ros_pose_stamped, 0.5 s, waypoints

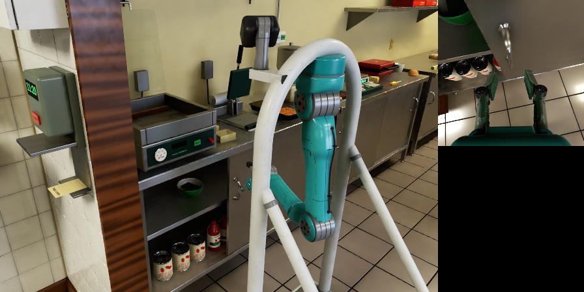R 748 -143 670, 70 -12 -70, -18 -98 0, 47. Camera -333 1002 1590, 69 -61 -40, -66 -75 0
pose: {position: {x: 0.7479, y: -0.1425, z: 0.6700}, orientation: {x: 0.919, y: -0.083, z: 0.384, w: 0.032}}
gripper: {position: 0.0475}

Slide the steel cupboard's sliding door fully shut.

pose: {position: {x: 0.7637, y: -0.1452, z: 0.6568}, orientation: {x: 0.919, y: -0.083, z: 0.384, w: 0.032}}
gripper: {position: 0.0384}
